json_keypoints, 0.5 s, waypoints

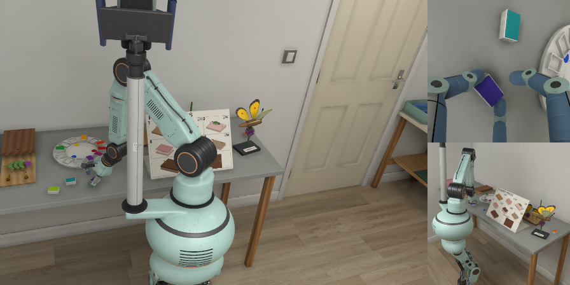R 277 394 38, 33 47 -82, 94 -17 29, 41, tips 0 -30 146, 21 12 144, -26 17 146. Base. Camera -1079 207 1113, 82 -20 -54, -16 -98 12
{"arm": {"points": [237.5, 337.3, 136.4, 248.5, 398.8, 29.5, 306.2, 388.7, 47.1], "thumb": [0.0, -29.5, 146.1], "index": [21.4, 11.9, 144.4], "middle": [-26.5, 17.4, 146.1]}, "base": [0.0, 0.0, 0.000]}

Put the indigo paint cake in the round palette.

{"arm": {"points": [309.8, 364.5, 177.1, 312.6, 427.5, 72.5, 356.7, 430.6, 85.7], "thumb": [0.0, -24.4, 144.5], "index": [20.9, 11.5, 144.4], "middle": [-21.3, 11.9, 144.3]}, "base": [0.0, 0.1, 0.000]}
